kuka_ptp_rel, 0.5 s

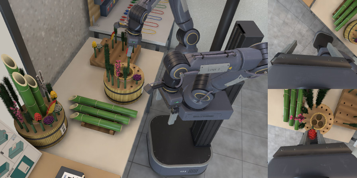R joints -10 24 35 98 -37 73 57, 415 -37 354, 17 -1 -98, -2 -100 0, 30. L joints -23 -15 -31 95 -28 93 5, 296 404 432, 3 1 -100, 26 -97 0, 110. Torso joints 525. Base. Camera 465 936 1142, -6 -67 -74, -100 5 3

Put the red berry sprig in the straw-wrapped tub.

R: PTP_REL {A1 -5.53, A2 4.41, A3 -0.54, A4 1.73, A5 -2.25, A6 -2.91, A7 7.27}
R: GRIP(27.3)
